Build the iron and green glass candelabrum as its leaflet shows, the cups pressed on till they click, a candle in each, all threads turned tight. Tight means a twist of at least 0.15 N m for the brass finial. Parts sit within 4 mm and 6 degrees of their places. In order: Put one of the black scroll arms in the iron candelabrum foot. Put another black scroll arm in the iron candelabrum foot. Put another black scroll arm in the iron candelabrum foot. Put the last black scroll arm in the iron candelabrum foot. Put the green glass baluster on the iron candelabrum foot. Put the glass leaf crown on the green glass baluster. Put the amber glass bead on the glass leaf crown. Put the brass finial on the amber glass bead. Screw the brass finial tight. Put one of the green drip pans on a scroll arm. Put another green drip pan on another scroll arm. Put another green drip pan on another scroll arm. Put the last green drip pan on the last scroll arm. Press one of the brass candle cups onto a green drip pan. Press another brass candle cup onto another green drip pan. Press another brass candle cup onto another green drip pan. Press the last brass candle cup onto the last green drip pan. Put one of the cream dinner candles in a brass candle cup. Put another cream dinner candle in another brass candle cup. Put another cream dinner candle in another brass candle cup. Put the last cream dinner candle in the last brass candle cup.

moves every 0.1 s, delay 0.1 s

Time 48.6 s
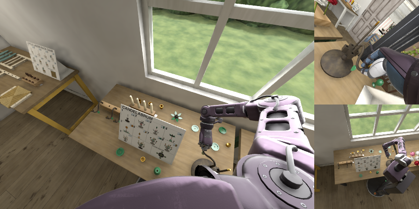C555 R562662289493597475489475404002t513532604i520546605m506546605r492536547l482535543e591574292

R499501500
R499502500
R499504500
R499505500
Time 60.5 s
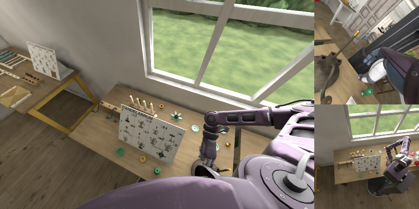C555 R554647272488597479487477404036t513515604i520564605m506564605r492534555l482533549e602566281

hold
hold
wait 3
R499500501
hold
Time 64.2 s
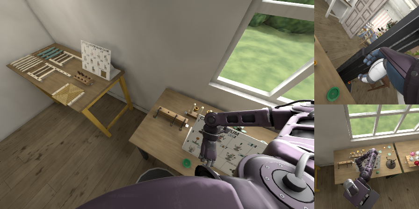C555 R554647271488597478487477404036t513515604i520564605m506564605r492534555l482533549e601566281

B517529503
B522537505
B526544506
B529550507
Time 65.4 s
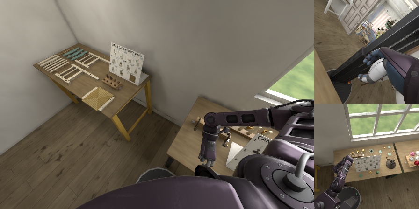C555 R554647271488597478486476404036t513515604i520564605m506564605r492534555l482533549e606566279

B529550507
B526545506
B522538505
B518530504
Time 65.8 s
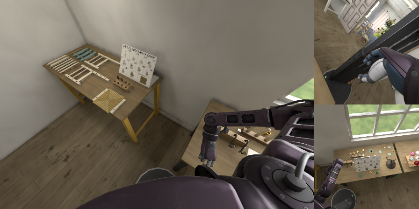C555 R555647271488597478486476404036t513515604i520564605m506564605r492534555l482533549e605566280

B513522503
B508514502
B504506501
hold
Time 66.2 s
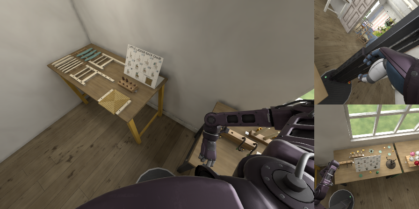C555 R555647271488597478486476404036t513515604i520564605m506564605r492534555l482533549e603566280

hold
hold
hold
hold
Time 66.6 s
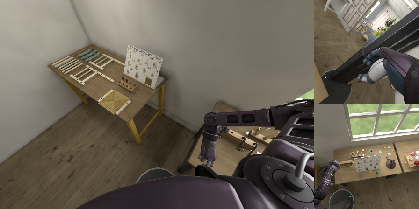C555 R554647271488597478487476404036t513515604i520564605m506564605r492534555l482533549e601566281

hold
hold
hold
hold
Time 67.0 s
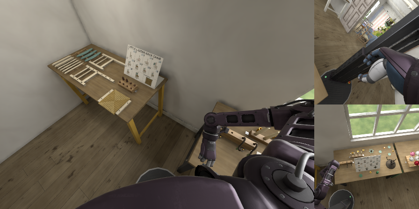C555 R554647271488597478487477404036t513515604i520564605m506564605r492534555l482533549e601566281

R499501500501501498500
R500503502501501496500
R501505504502503493500
R502507506503504491500e499505500
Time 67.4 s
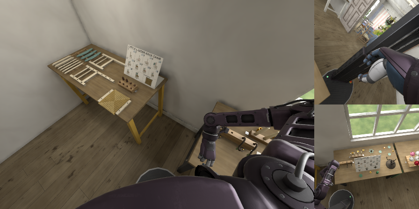C555 R554648272491597479485478404036t513515604i520564605m506564605r492534555l482533549e601566281

R502509508505506488500e499508498
R503512510507508485500e498509499
R503513512508510483500e498508500
R503515514510512482500e497510500
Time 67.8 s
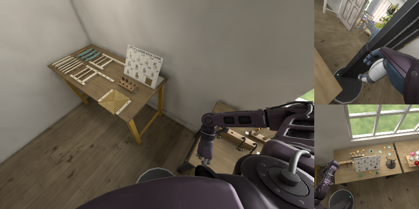C555 R556652275503599485475486404036t513515604i520564605m506564605r492534555l482533549e600569282

R503516515511515480500e497512499
R502517517513518479500e497514498
R501517518515522479500e497516496
R499518519516525480500e496517495
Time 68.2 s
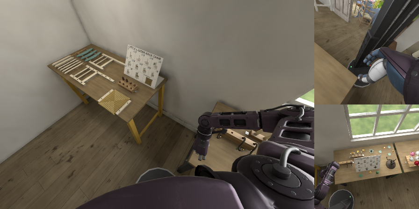C555 R559658282530595496454511412036t513515604i520564605m506564605r492534555l482533549e599573282

R498519520518529480500e496518494
R497519521520532481500e496518493
R497518522521535483500e497519490
R497518521522539485500e497520487
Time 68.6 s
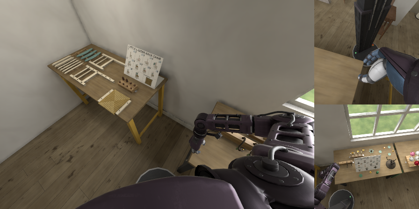C555 R559665290554584501432544442036t513515604i520564605m506564605r492534555l482533549e597580280

R497518521523542487500e497520486
R499517520524545489500e497520484
R500516520524547492500e498520481
R502515519525548494500e498519479
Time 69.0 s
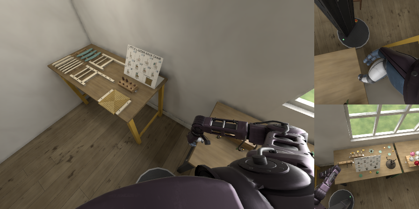C555 R559672298565575490424565500036t513515604i520564605m506564605r492534555l482533549e596588275

R505515519526549496500e498518477
R509513518526549498500e498517476
R513511517526549500500e499515474
R517509515527548501500e499513473
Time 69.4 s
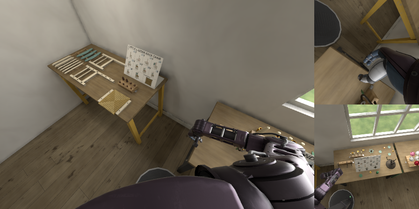C555 R562677305557578474449558564036t513515604i520564605m506564605r492534555l482533549e595595267

R522507514527547502500e500511472
R526504512527544503500e500510471
R529501509527540503500
R532499506527538503500
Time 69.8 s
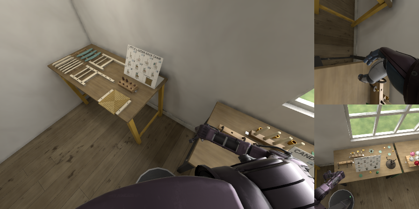C555 R570680310537589474499528596036t513515604i520564605m506564605r492534555l482533549e594600257

R534497504526535503500
R535495502525532503500
R534494500524528502500
R533492498522524501500e501500479
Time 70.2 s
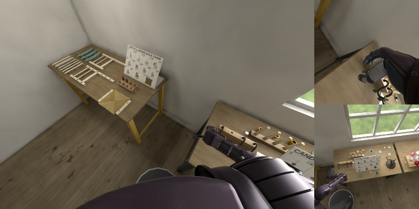C555 R583679312525596491542497591036t513515604i520564605m506564605r492534555l482533549e594602246

R530491496520521501500e501499482
R528491496518518501500e501498484
R524492495516515501500e500499484
R520492496513511500500e500499487
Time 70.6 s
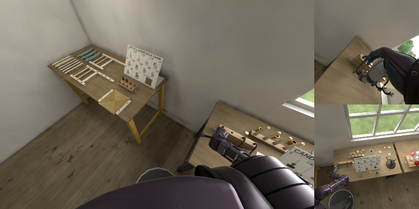C555 R595676311523597510565477572036t513515604i520564605m506564605r492534555l482533549e594602239

R516493496510508500500e500499490
R511495497508506500500e500499493
R506497498505504500500
hold
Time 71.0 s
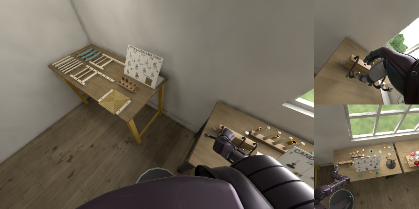C555 R601673310524595520572468561036t513515604i520564605m506564605r492534555l482533549e594601234

hold
hold
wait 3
R499509501
R499519501
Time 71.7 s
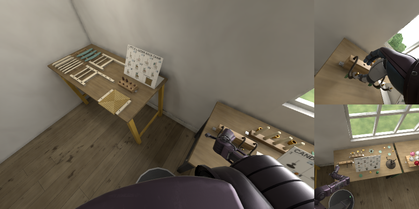C555 R601673310525595521573468560036t513515604i520564605m506564605r492534555l482533549e594601234

R499529501
R499532501500499499500
R499528501
R499520500
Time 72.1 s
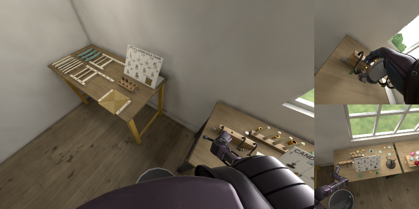C555 R602684310525594521572467561036t513515604i520564605m506564605r492534555l482533549e589607235

R499510500
hold
hold
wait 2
Rt500505500i500495500m500496500l501499501
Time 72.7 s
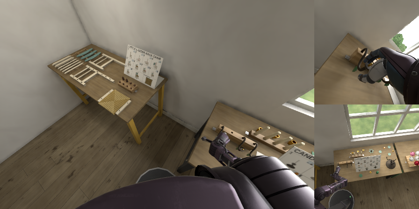C555 R602688310525594521572467561036t513515604i520564605m506564605r492534555l482533549e586610237

hold
Ri500495500m500496500
Rt500503500i500495500m500496500
Rt500503500i500495500m500496500
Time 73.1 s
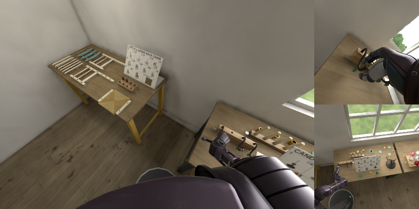C555 R602688310525594521572467561027t513519604i520558605m506560605r492534555l482533550e586610237

Ri500495500m500496500
Rt499503500i500495500m500496500
Rt499503500i500495500m500496500
Rt500504500i500494500m500496500
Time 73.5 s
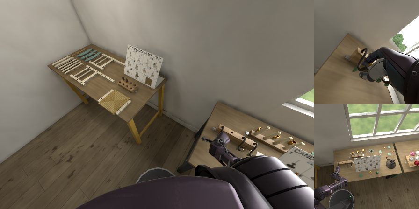C555 R602688310525594521572467561018t513522604i520552606m506555605r492534555l482533550e586610237

Rt500504500i500494499m500496500
Rt500504500i500500499m500496500
Rt500504500m500495500
Rt500504500m500495500
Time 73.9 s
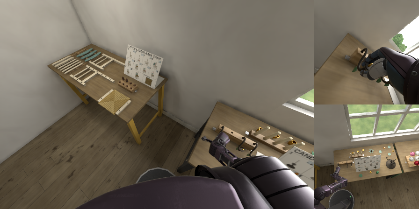C555 R602688310525594521572467561011t513527604i520549605m506550605r492534555l482533550e586610236

Rt500504500m500497500
Rt500504500i500501500m500501499
Rt500504500m500501499
Rt500502499i500499500m499497499
Rt501506498i499496499m499493498r500500499l500500498
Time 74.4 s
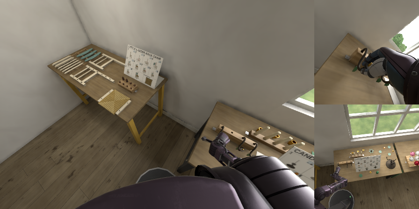C555 R602688310525594521572467561007t513531605i520552605m506550605r492534555l482533550e586610237

Rt501507497i499495499m499492498r500500497
Rm500494498
Rt500508497l501500498
Rm500496498r500500498
Rr500500498l501500498
Rr500500498l500500498
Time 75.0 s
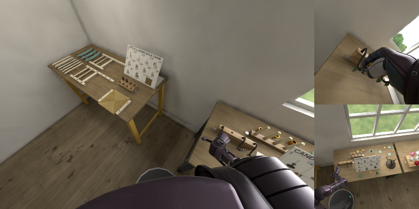C555 R602688310525594521572467561003t513532604i520550605m505546605r492534552l483533547e586610237

R499497500
R499492500r500500498l500500498
R499488500
R499485500e510490499
R499484500r500501498l500501499
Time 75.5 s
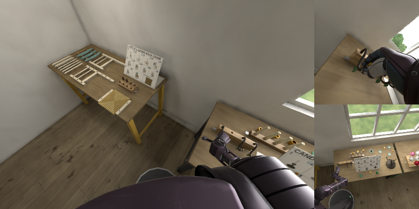C555 R602687310525595521572467561003t513532604i520550605m505546605r492534550l482533545e587609236

R498483500
R499482500
R499481500t500509497i499495498r499501499l500501499
R499478500t500511496i499494498m500495498
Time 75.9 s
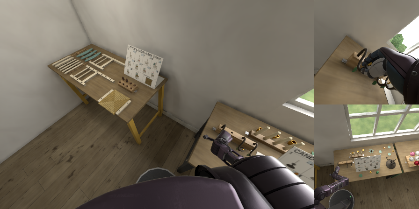C555 R602680310525595521572467561003t513532604i520550605m505546605r492535548l482534544e590605235

R499475500
R501469502l500501500
R504462506r500501500e520475504
R507452512e524468509
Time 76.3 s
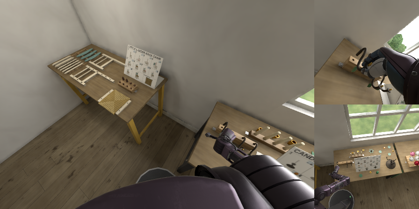C555 R602671310525594521572467561003t512532604i520549605m505546605r491536547l482535543e595600234

R510443516e527460513
R512435519e526455515
R512433520500501500500e524452515
R511435520
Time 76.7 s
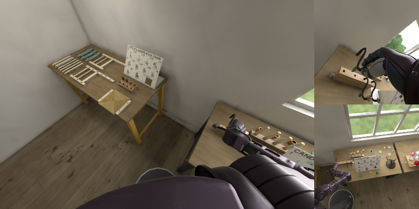C555 R606650315525594521572467561003t512532604i520549605m505546605r491536547l482535543e605585237

R510439520
R510446518e504488498
R509454515e501497496
R507465511
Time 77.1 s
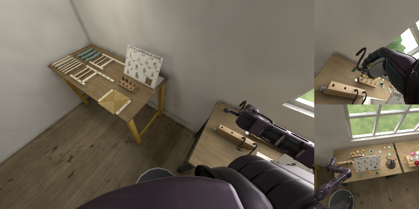C555 R610627323525595521572468561003t512532604i520549605m505546605r491536547l482535543e610573240

R505475509
R503485506
R501493503
hold
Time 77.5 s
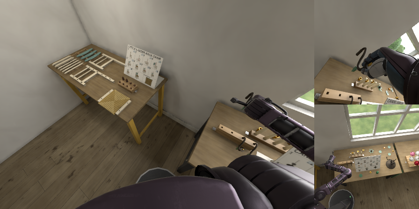C555 R612617326525595521573468561003t512532604i520549605m505546605r491536547l482535543e610572240

hold
hold
B497495497
B492487492
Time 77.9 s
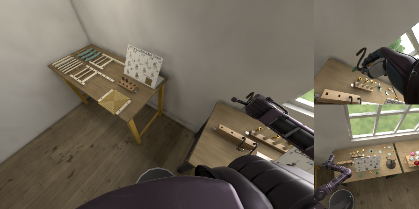C555 R613616326525595521573467561003t512532604i520549605m505546605r491536547l482535543e610572240

B486478486
B480470481
B474463476
B470457472
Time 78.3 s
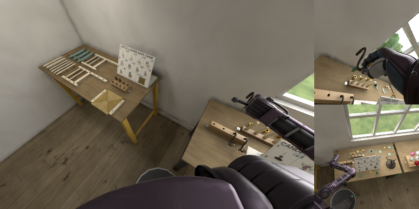C555 R614616326525595520572467561003t512532604i520549605m505546605r491536547l482535543e612572239

B466451468
B464447465
B463446465
B462446465
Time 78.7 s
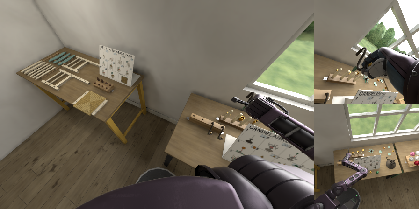C555 R613616326525595521573468561003t512532604i520549605m505546605r491536547l482535543e607572242

B463447465
B466451467
B469455470
B472459474
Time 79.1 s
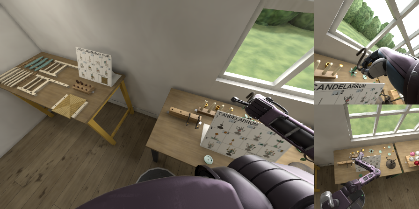C555 R612616326525595521573468561003t512532604i520549605m505546605r491536547l482535543e606572243

B478467479
B483475484
B489484489
B495492495
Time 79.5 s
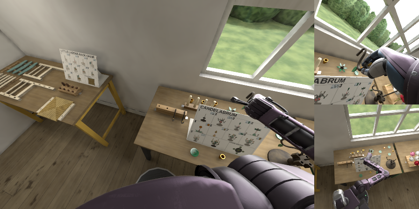C555 R612616327525595521573468561003t512532604i520549605m505546605r491536547l482535543e607572242

B499495497
B499491495
B498483490
B496474486
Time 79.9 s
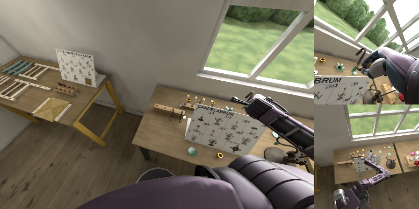C555 R613615326526594521572467561003t512532604i520549605m505546605r491536547l482535543e611572240

B495466482
B493460479
B493454475
B492450473
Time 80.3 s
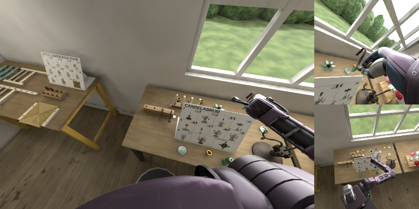C555 R613616326525595521573468561003t512532604i520549605m505546605r491536547l482535543e610572240

B491448471
B490445470
B491444470
B491444469
